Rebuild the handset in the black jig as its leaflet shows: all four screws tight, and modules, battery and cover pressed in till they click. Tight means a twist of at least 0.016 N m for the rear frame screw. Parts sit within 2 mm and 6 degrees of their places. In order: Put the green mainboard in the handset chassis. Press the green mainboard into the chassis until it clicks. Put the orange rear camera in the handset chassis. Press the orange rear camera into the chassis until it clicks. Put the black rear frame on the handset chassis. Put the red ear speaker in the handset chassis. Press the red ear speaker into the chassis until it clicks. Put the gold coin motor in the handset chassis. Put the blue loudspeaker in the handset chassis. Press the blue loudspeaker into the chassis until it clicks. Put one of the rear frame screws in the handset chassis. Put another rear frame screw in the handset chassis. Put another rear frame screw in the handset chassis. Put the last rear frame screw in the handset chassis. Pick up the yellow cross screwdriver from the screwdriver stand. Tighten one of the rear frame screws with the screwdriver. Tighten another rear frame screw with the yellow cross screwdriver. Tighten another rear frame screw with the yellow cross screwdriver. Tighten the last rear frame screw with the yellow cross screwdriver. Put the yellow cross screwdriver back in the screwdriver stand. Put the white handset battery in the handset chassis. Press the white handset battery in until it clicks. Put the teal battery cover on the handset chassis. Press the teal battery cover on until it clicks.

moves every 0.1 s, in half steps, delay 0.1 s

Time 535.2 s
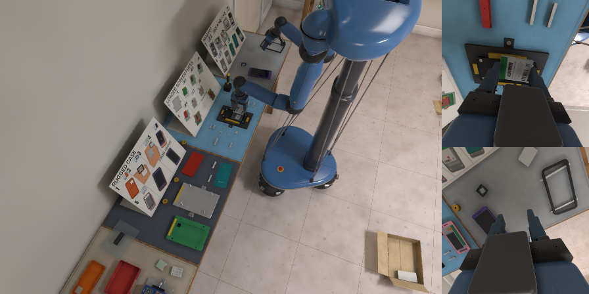C559 R555847650473593524565499576050e630807584 L508869534500600501591500459063e577808495

L488520473498490499500
L493516486
L498514495
L500508500
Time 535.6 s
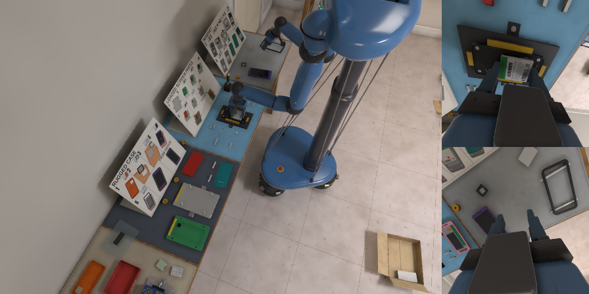C559 R555847650473593524565499576050e630807584 L506873530500600500593500463063e577808495

L500504500
hold
hold
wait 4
L500502500
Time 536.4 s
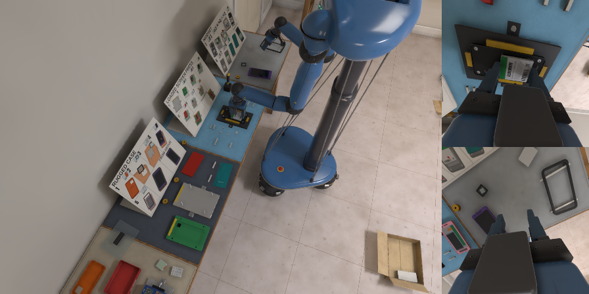C559 R555847650473593524565499576050e630807584 L506874530500600500593500463063e577808495

L500504500
L500504500
L500504500
L502504501
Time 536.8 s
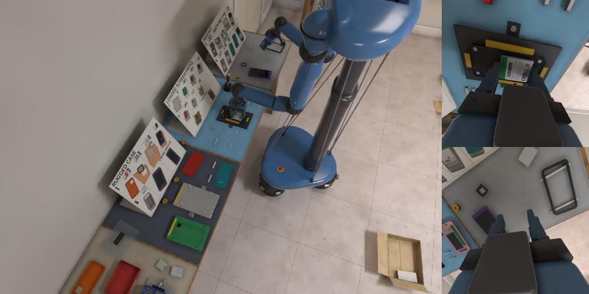C559 R555847650473593524565499576050e630807584 L506874530500600500593500463063e577808495

L502506501500502500500
hold
hold
L500502500
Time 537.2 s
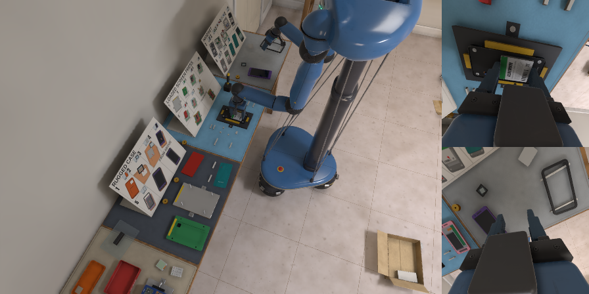C559 R555847650473593524565499576050e630807584 L506875530501600499593499462063e576808495

L500500500
hold
L501500503
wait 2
L500502500
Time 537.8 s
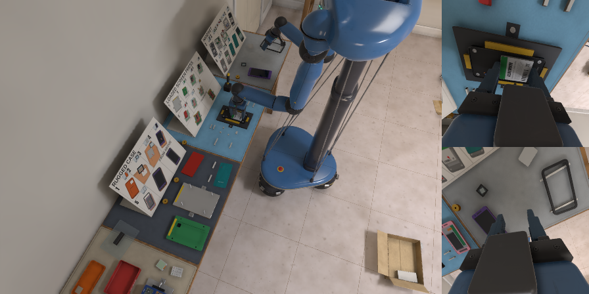C559 R555847650473593524565499576050e630807584 L506875531500600500593500462063e576808495

L500504500
hold
hold
hold
L500502500
L500500500
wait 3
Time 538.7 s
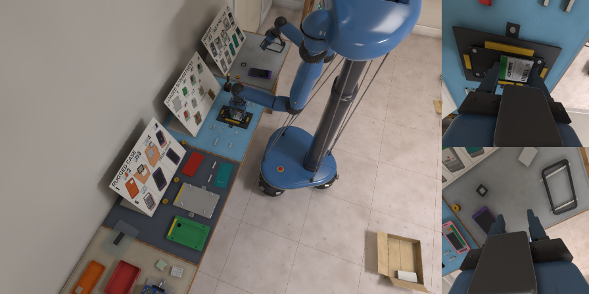C559 R555847650473593524565499576050e630807584 L506875531501600500593499462063e576808495

L498500499
L498502499
hold
L500502500
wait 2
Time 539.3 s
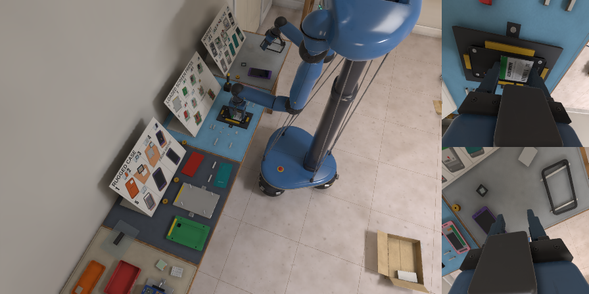C559 R555847650473593524565499576050e630807584 L506875531500600500593500462063e576808495

L500500500500500500510
L500500500500500500504
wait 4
L500498500
L500492500
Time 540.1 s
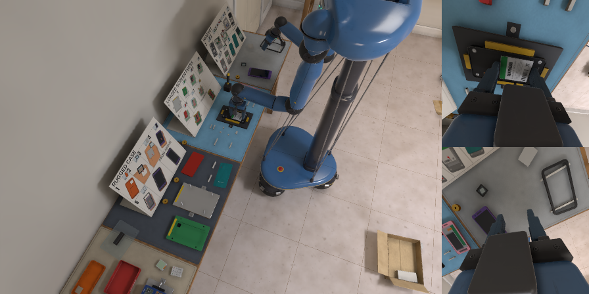C559 R555847650473593524565499576050e630807584 L506875531500600500593500462067e576808495

L500490500500500500460
L500494500500500500460
L501498498500500500467
hold
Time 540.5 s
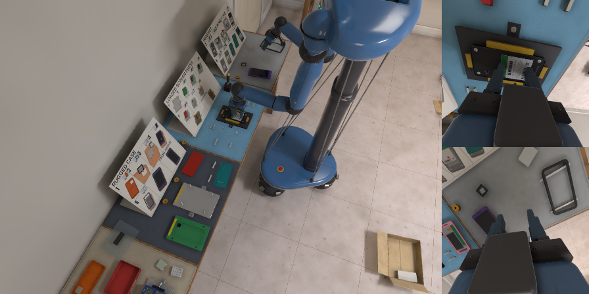C559 R555847650473593524565499576050e630807584 L506874531500600500593500462031e577808495

hold
hold
L502502501
L502506501
L500510500
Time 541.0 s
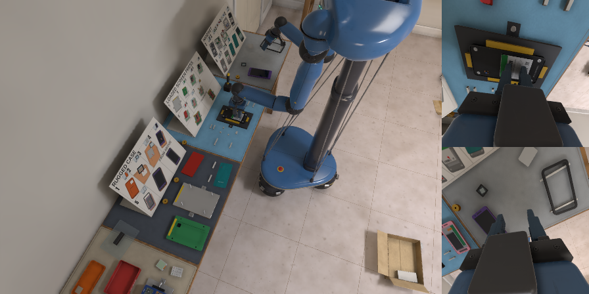C559 R555847650473593524565499576050e630807584 L506874531500600500593500462020e577808495

L500510500
L500512500
L500518500
L500520500
